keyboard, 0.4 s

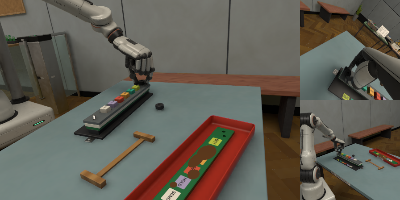R -60 261 883, 0 100 0, 94 0 -33, 10, tips 16 45 176, 23 89 176, 9 64 89, -14 60 80, -31 59 72. Base. Camera 1182, -3 37 93, 100 9 0

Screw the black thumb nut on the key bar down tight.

> a2 f1 s1 x10 thumb 3 0 0
